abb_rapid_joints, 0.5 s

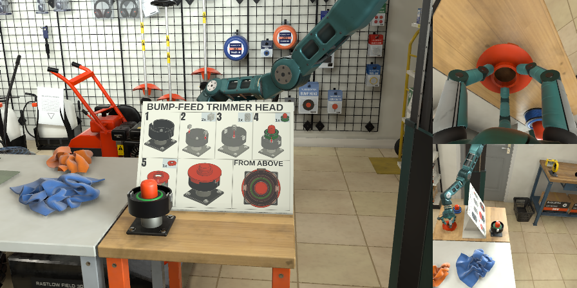R joints 42 37 44 35 -57 118, 516 -315 882, 0 0 -100, -99 -12 0, 48, tips 0 -32 153, 28 16 152, -28 16 152. Torso joints 804. Base. Camera 562 1108 1385, -7 -95 -30, -100 8 -2
MoveAbsJ [41.6,37.3,43.7,35.1,-57.3,118.4], vmax, fine, tool0;
g_MoveTo 47.8;
Set_thumb [0.0,-31.6,152.5];
Set_index [28.5,16.4,152.3];
Set_middle [-27.9,16.1,152.1];
Set_torso [804.4];
Set_base [0.0,0.0,0.0];

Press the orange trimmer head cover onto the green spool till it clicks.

MoveAbsJ [41.4,35.2,63.9,31.1,-72.9,128.5], vmax, fine, tool0;
g_MoveTo 32.8;
Set_thumb [0.0,-16.9,147.6];
Set_index [10.4,6.0,144.8];
Set_middle [-11.7,6.6,145.7];
Set_base [0.1,0.0,0.0];
